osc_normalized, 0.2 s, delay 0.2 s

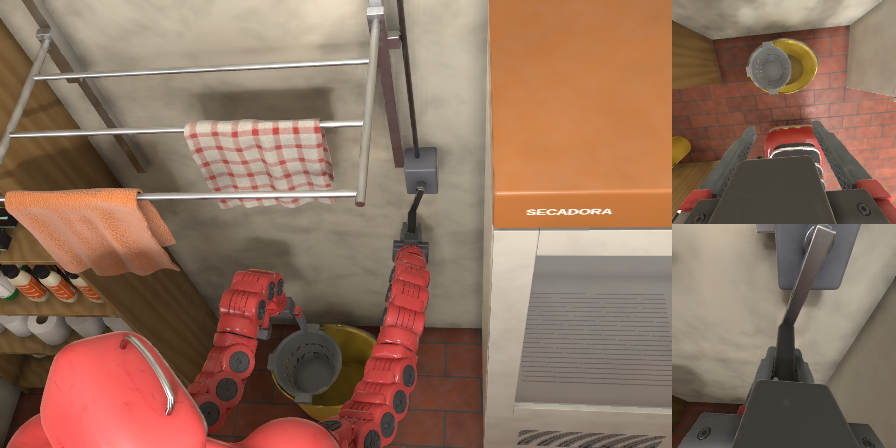R 828 -272 885, 87 5 -50, 0 -99 -10, 22. L 594 32 798, 0 0 -100, 0 -100 0, 80. Camera -85 -419 2384, 52 19 -84, 9 -98 -16

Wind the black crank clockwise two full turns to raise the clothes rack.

[0.001, 0.096, 0.212, 0.118, -0.004, 0.000, 0.61, 0.001, -0.001, 0.000, 0.000, 0.000, 0.000, -1.00]
